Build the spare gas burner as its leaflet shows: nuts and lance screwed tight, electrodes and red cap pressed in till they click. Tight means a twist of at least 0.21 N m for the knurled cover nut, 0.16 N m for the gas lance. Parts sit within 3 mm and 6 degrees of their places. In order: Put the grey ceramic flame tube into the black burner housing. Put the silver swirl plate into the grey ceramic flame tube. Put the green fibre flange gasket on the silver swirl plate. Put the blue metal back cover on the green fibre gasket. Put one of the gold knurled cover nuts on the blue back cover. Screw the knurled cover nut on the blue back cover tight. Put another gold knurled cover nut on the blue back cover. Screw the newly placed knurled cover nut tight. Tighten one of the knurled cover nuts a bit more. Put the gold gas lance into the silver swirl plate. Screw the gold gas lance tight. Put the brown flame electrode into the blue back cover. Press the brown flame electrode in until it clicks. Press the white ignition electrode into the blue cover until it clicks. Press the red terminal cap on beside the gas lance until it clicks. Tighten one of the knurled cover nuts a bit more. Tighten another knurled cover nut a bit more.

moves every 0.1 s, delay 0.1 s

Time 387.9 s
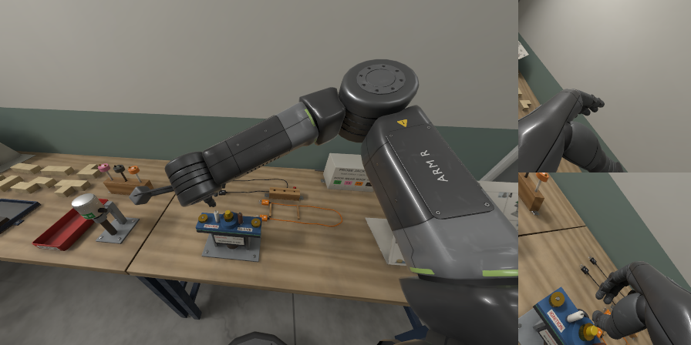C539 R467592333508599514473489596017t516531624i524562625m507563625r490540566l479539560e544524322 L434496296549508587584519450096t515512623i521394624m504394625r487393622l472396602e382515186 E485538

Re502541512
Re500544510
Re499542507
R501500500e498544505
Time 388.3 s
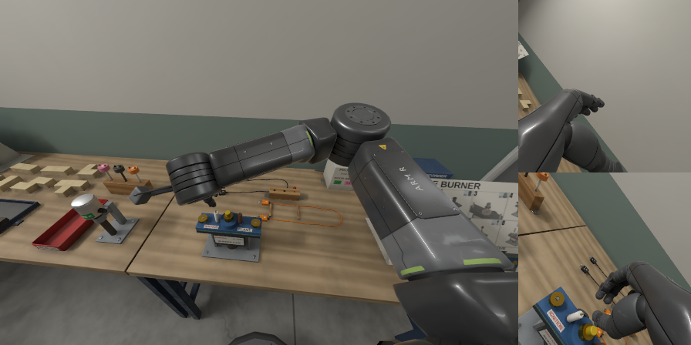C539 R467592333508599514473489596017t516531624i524562625m507563625r490541566l479539560e545546327 L434496296549508587584519450096t515512623i521394624m504394625r487393622l472396602e382515185 E485538

Re495542502
R502499501501500501500t499497500i500503500m500503500e496538500
R511488509505497503500t499494500i500506500m500505500e514515501
R522477517509494505500e535494502
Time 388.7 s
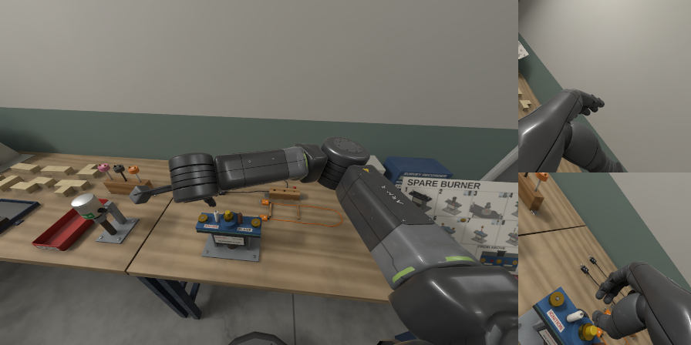C539 R468592333507599515473488596019t515530624i524564625m507564625r490541566l479539560e547560328 L434496296549508587584519450096t515512623i521394624m504394625r487393622l472396602e382515186 E485538

R532484524512492506500
R536500527514491507500
R536514528514490507500
R535521528514490507500
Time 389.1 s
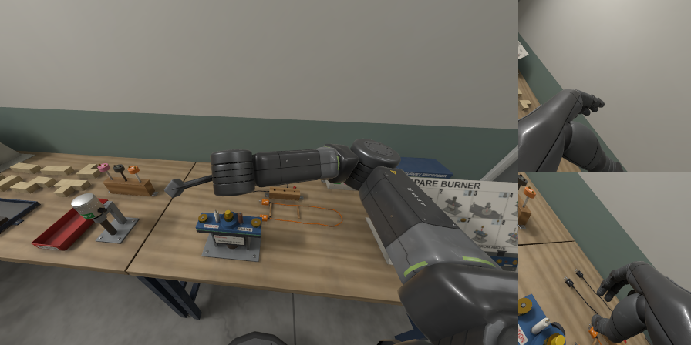C539 R480587344496594533464468588028t515526624i524568625m507568625r490541566l479539560e570561327 L434496296549508587584519450096t515512623i521394624m504394625r487393622l472396602e382515186 E485538

R536525529514491506500e564518477
R537526531514491505500
R539526533511490503500
R539526533508490500500
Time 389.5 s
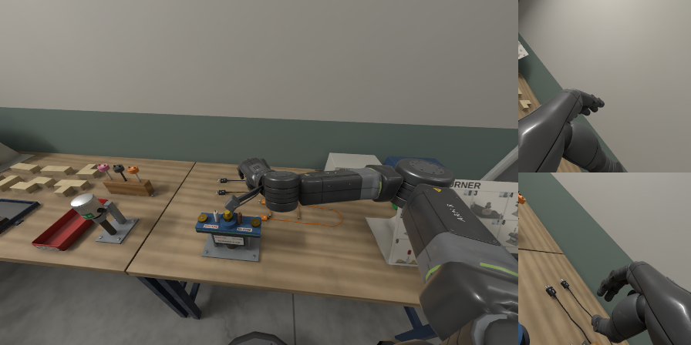C540 R492596356484587548457451576028t515525624i524568625m507568625r490541566l479539560e590567319 L433496296549508587584519450096t515512623i521394624m504394625r487393622l472396602e381515185 E485538

R539526534504491498500
R538526534500491497500e527495478
R538527535496491495500e519488485
R537525536493491493500
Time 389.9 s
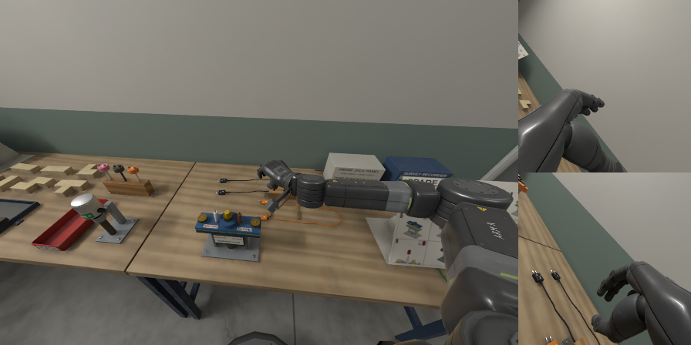C539 R508607370480584551446447566028t515525624i524568625m507568625r490541566l479539560e606569307 L434496296549508587584519450096t515512623i521394624m504394625r487393622l472396602e381515186 E485538

R532522532490492493500
R529519529489493493500
R522514523490494493500
R514508516493496495500
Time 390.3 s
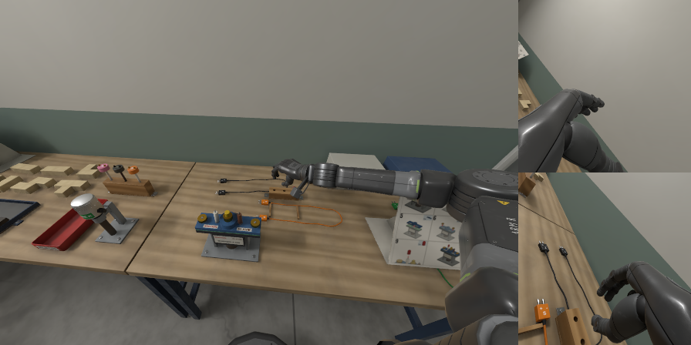C540 R524619384484592535433464565028t515525624i524568625m507568625r490541566l479539560e607557308 L434496296549508587584519450096t515512623i521394624m504394625r487393622l472396602e381515185 E485538

R508505510495498497500
R507505506496498498500e487476509 Le500500501
R508504507496498497500e487477507
R508504508496499497500e487483507
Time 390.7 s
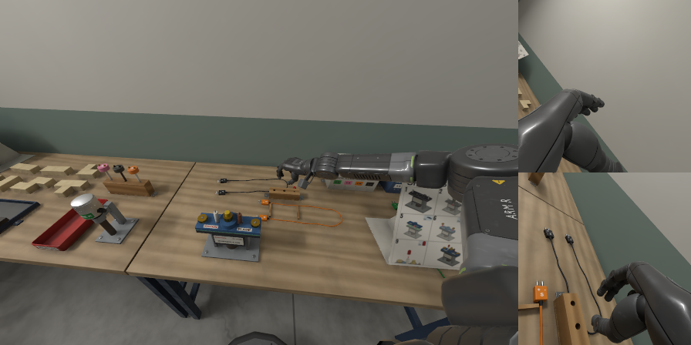C540 R528621388487595528429471564028t515525624i524568625m507568625r490541566l479539560e601547312 L434496296549508587584519450096t515512623i521394624m504394625r487393622l472396602e381515186 E485538

R508505508496499497500e490493506
R507504508496499498500e497505503
R510508511494497497500e500521502
R516514517491495495500
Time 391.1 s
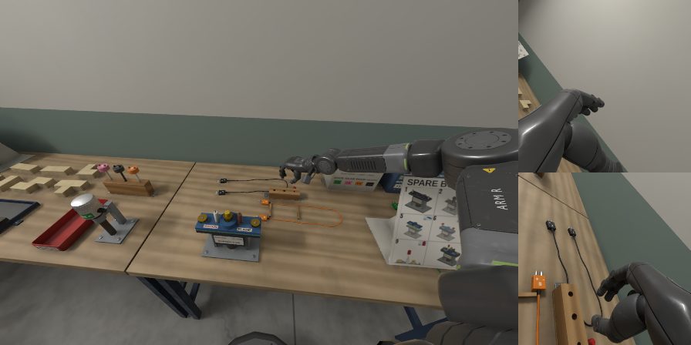C540 R532624391490597522427478564028t515525624i524568625m507568625r490541566l479539560e599549313 L433496296549508587584519450096t515512623i521394624m504394625r487393622l472396602e381515186 E485538

R521519521489494494500
R522524523488494494500
R521528523489494495500
R516528516492495496500
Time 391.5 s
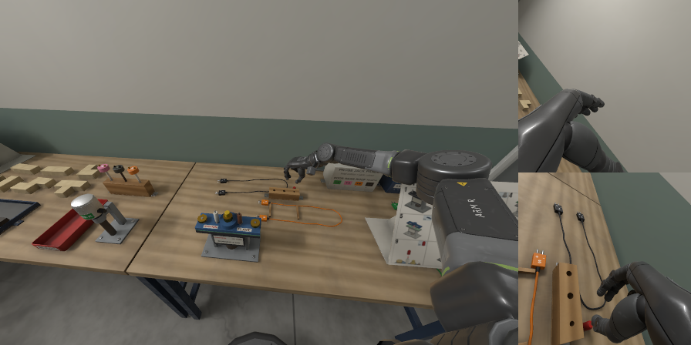C539 R540633400497600506420494560028t515525624i524568625m507568625r490541566l479539560e590563319 L434496296549508587584519450096t515512623i521394624m504394625r487393622l472396602e381516185 E485538

R509523508496497498500
R504513503
R502505500500500499500
hold
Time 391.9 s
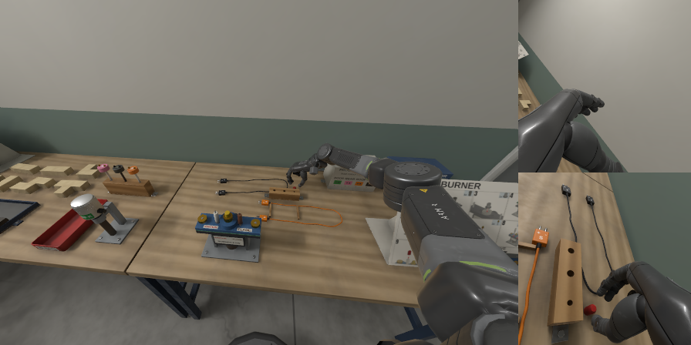C540 R544641402499600500418499557028t515525624i524568625m507568625r490541566l479539560e585568321 L434496296549508587584519450096t515512623i521394624m504394625r487393622l472396602e381515185 E485538

hold
hold
hold
R499506500
R497513500500501500500
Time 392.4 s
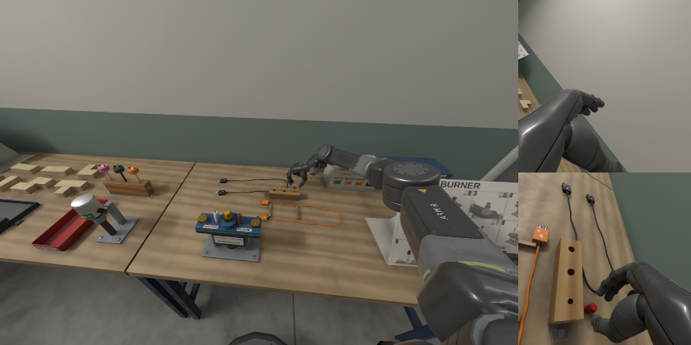C540 R544641402500600500418500557028t515525624i524568625m507568625r490541566l479539560e584568321 L434496296549508587584519450096t515512623i521394624m504394625r487393622l472396602e381516185 E485538

R497517500
R499514500
R500509500
hold
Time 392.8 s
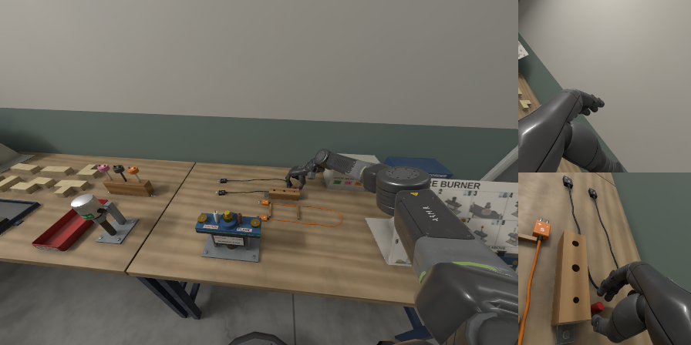C540 R543648402500600500419500558028t515525624i524568625m507568625r490541566l479539560e582573321 L434496296549508587584519450096t515512623i521394624m504394625r487393622l472396602e381516185 E485538

hold
Rt500502500i500497500m500498500
Rt500504500i500495500m500495500
Ri500495500
Rt500503500i500494500m500495500
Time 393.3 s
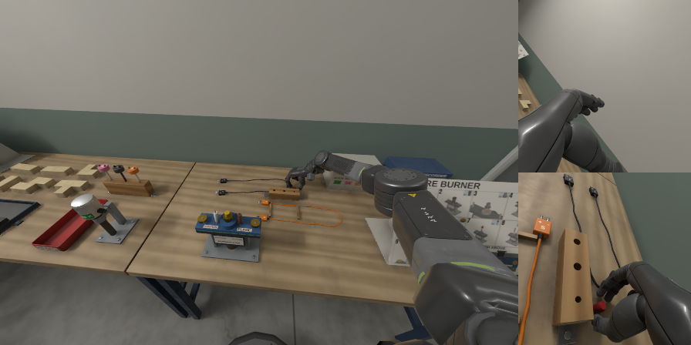C540 R543648403500600500419500558022t515528624i524565626m507565625r490541566l479539560e581573321 L434496296549508587584519450096t515512623i521394624m504394625r487393622l472396602e381516185 E485538

Rt500503500i500494500m500495500
Rt500503500i500494500m500495500
Rt500503500i500494499m500495500
Rt500503500i500494500m500495500
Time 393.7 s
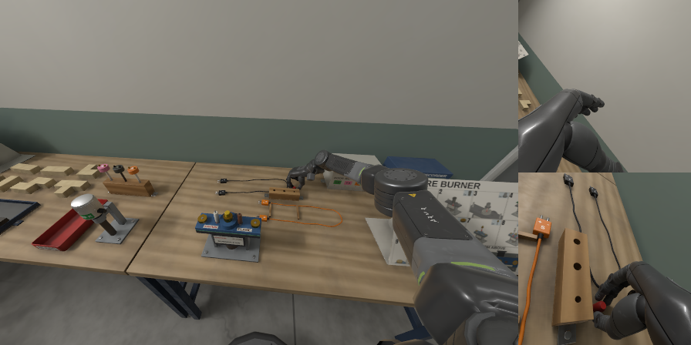C540 R543648403500600500419500558013t515531624i524558626m507559625r490541566l479539560e581573321 L434496296549508587584519450096t515512623i521394624m504394625r487393622l472396602e381516185 E485538

Rt500499500i500499500m500495500
Rm500495500
Rt501505499i499497499m500499499
Rt501514497i499493498m499497498r500500498l500500498
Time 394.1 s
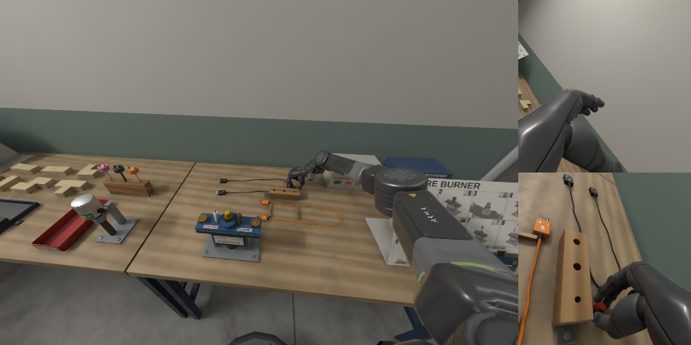C540 R543648403500600500419500558011t515530624i524556626m507555626r490541566l479539560e582573321 L434496296549508587584519450096t515512623i521394624m504394625r487393622l472396602e381516185 E485538

Rr500500497
Rt501514496i498493497m499495497l501500497
Rt502513496i498491497m500494497r500500497
Rt502514495i497490496m500493497r500500497l501501497
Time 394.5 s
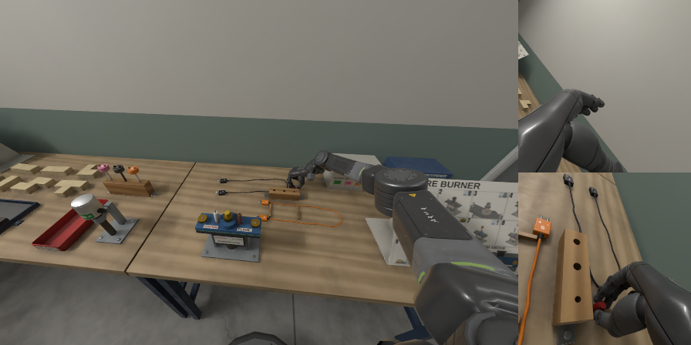C540 R543648403500600500419500558007t514533624i524556626m506555625r491540563l479539557e582573321 L434496296549508587584519450096t515512623i521394624m504394625r487393622l472396602e381516185 E485538

Ri498489496
Rt502515495r499500497l500500498
Rl500500498
Rt503516495r500500497l500500498
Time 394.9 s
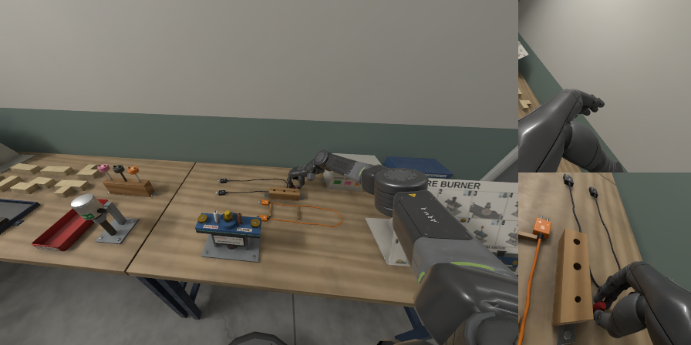C540 R543648403500600500419500558006t514533624i525555626m506554625r490540560l479540555e582573321 L434496296549508587584519450096t515512623i521394624m504394625r487393622l472396602e381516185 E485538

R499499499r500501497l500500498
Rt503517495i497489496l500501498
Rm500493497
Rr500501499
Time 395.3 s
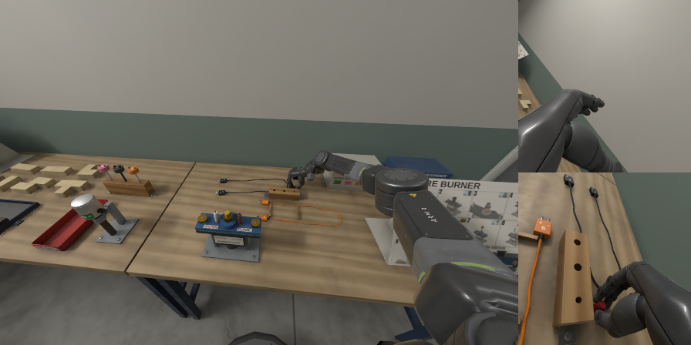C540 R543648402500600500419500558006t514533624i525555626m506554625r490541557l479540552e582573321 L434496296549508587584519450096t515512623i521394624m504394625r487393622l472396602e381516185 E485538

Rt504518494l500501499
R500495499i496488495m499492496r500502499
R500487499t504519493e505488501
R497474497
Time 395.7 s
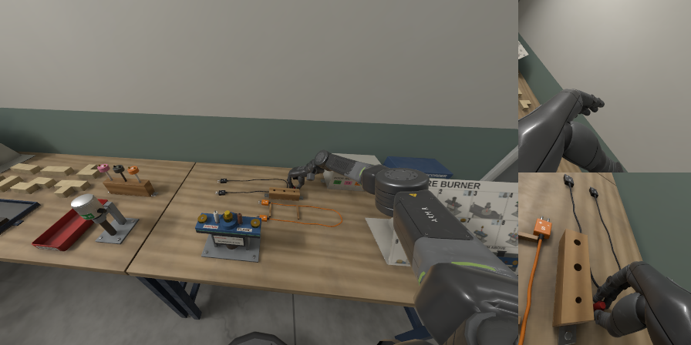C540 R543648402500600500419500558006t515533624i525555626m507554625r490542556l478542551e582573321 L434496296549508587584519450096t515512623i521394624m504394625r487393622l472396602e381516185 E485538

R491460492t504520493i496487495
R482455484
R474458476
R468465470e512463494
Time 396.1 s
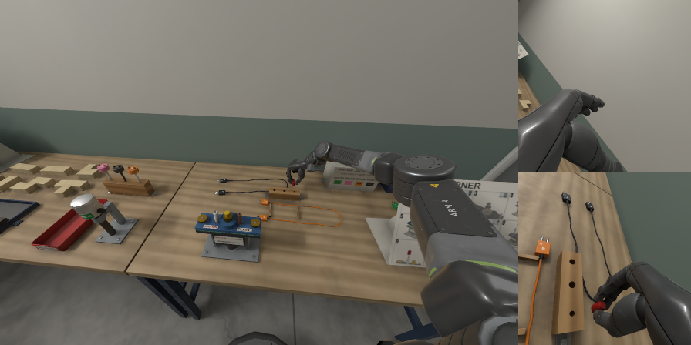C540 R538631398500600500419500558006t515534624i524555626m506554625r490543556l478542551e590558319 L434496296549508587584519450096t515512623i521394624m504394625r487393622l472396602e381515185 E485538

R463470466e507464495
R461475464
R460478464
R460479464e496480499
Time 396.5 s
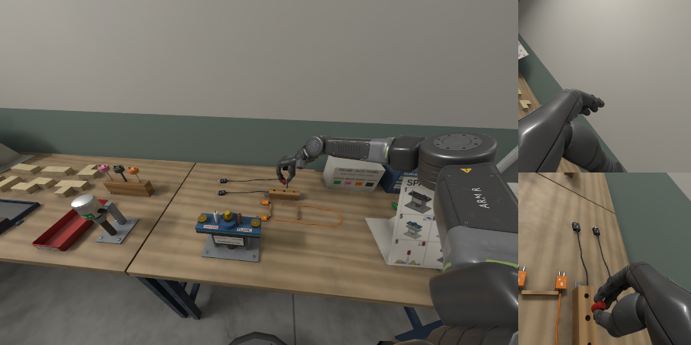C539 R522620384500600500419500558006t515534624i524555626m506554625r490543556l478542551e592545317 L434497296549508587584519450096t515512623i521394624m504394625r487393622l472396602e381516186 E485538

R460479464
R459478463e491483501
R460478464e489485502
R461479465
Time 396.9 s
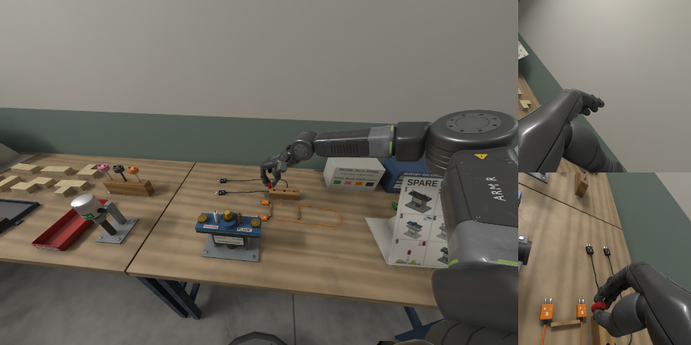C540 R508612370500600500418500558006t515534624i524555626m506554625r490543556l478542551e590538317 L434496296549508587584519450096t515512623i521394624m504394625r487393622l472396602e381515185 E485538

R461479465
R460478464
R460479464e473478503
R460479464e470477502
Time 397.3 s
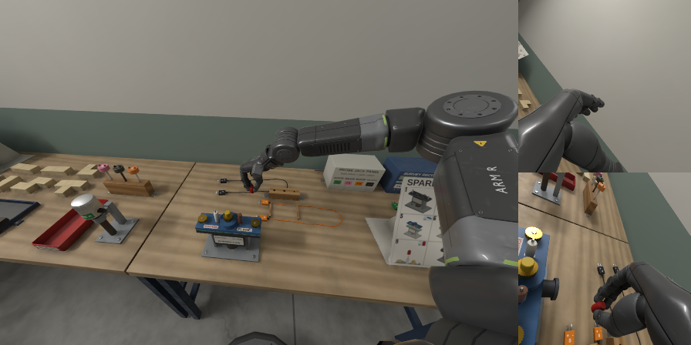C539 R491603355500600500418500558006t515534624i524555626m506554625r490543556l478542551e583531318 L434496296549508587584519450096t515512623i521394624m504394625r487393622l472396602e381515186 E485538

R461480464e468479501
R462485465e467483501
R463492466
R471501474
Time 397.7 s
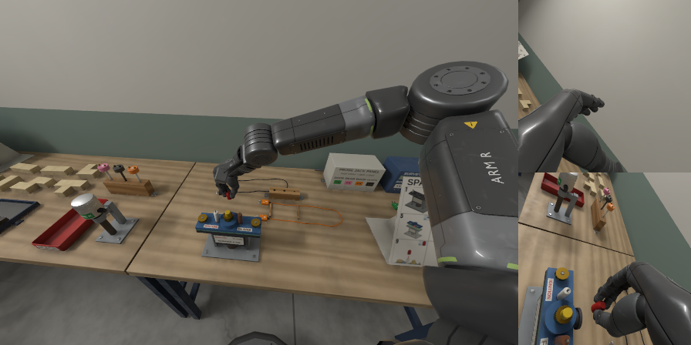C540 R475595340500600500419500558006t515534624i524555626m506554625r490543556l478542551e569522319 L434496296549508587584519450096t515512623i521394624m504394625r487393622l472396602e382515186 E485538

R484510485
R495512494
R500507500t503519493i497485493
hold
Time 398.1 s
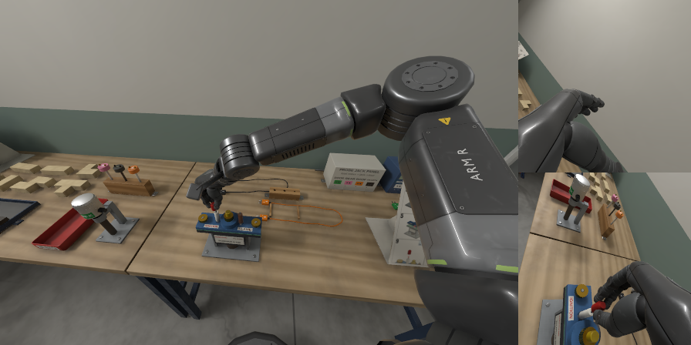C540 R466598332500600500419500558006t515534624i524555626m506554625r490543556l478542551e561522321 L434496296549508587584519450096t515512623i521394624m504394625r487393622l472396602e382515186 E485538

hold
R501499500
hold
hold
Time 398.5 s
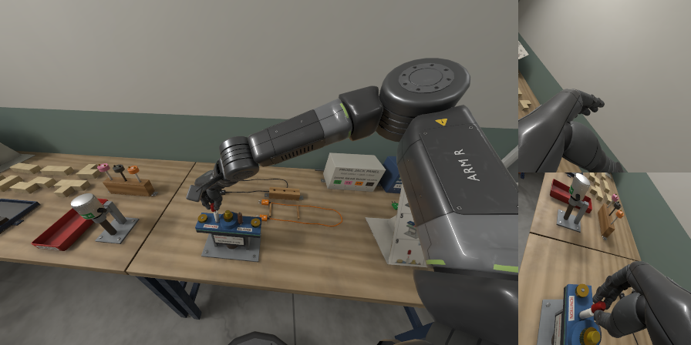C540 R466598332500600500419500558006t514533624i526554625m506554625r490543556l478542551e560522321 L434496296549508587584519450096t515512623i521394624m504394625r487393622l472396602e382515186 E485538

R503499501
hold
Rt505520493i495487495m499493497
hold
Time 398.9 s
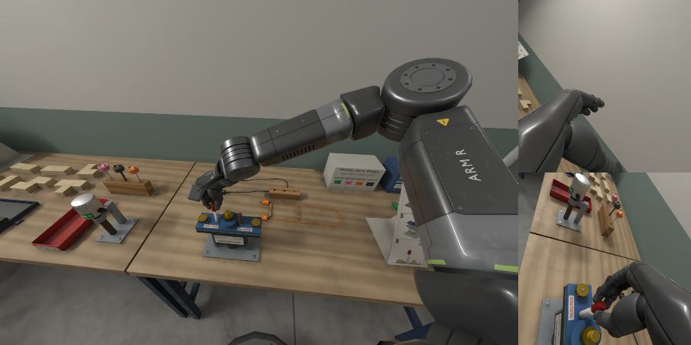C540 R467598332500600500419500558006t514533624i526554625m506554625r490543556l478542551e561522321 L434496296549508587584519450096t515512623i521394624m504394625r487393622l472396602e382515186 E485538

hold
R501500501
R502502501
R502503502501500501500
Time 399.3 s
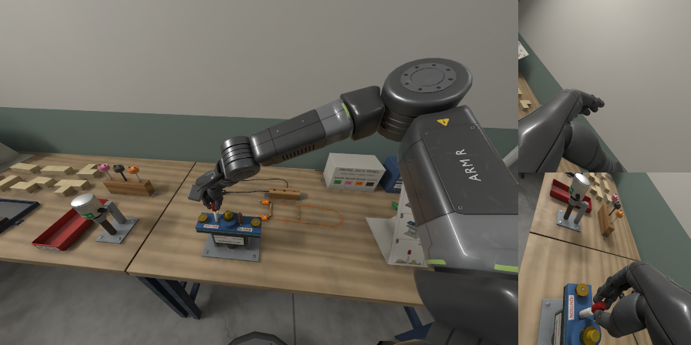C540 R467598333500600500419500558006t514533624i525554626m506554625r490543556l478542551e561522321 L434496296549508587584519450096t515512623i521394624m504394625r487393622l472396602e382515186 E485538

R502504502501500502500
R502504501
R501504500
R501504500t506520493i495485493
